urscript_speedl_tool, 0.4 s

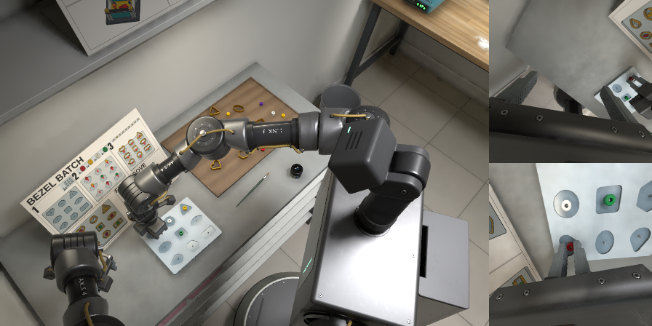R -239 1237 481, 0 100 0, 79 0 -61, 13. L -320 1077 262, 0 100 0, 27 0 96, 110. Base. Camera 1267, 4 86 52, 100 -4 0

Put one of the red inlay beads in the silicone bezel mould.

speedl(in_tool([-0.001, -0.001, 0.001, 0.00, 0.00, 0.00]), a=5) # right
rq_move(191) # right
speedl(in_tool([0.000, 0.000, 0.000, 0.00, 0.00, 0.00]), a=5) # left
rq_move(0) # left
set_base([0.000, 0.000, 0.000])
